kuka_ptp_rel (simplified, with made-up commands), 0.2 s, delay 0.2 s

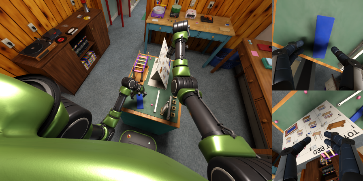R joints -15 58 57 -21 -86 -141, 778 -62 304, -5 8 -100, -89 44 8, 34, tips 0 -26 146, 12 25 147, -12 25 147. L joints -9 -4 118 33 -90 128, 445 108 89, 0 1 -100, 39 -92 -1, 75, tips 0 47 146, 12 -45 147, -12 -46 147. Torso joints 627. Base. Camera 98 20 835, 47 15 -87, 30 -96 0

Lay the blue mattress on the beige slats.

R: PTP_REL {A1 3.19, A2 0.00, A3 -2.63, A4 -0.75, A5 2.41, A6 -0.28}
L: GRIP(75.6)
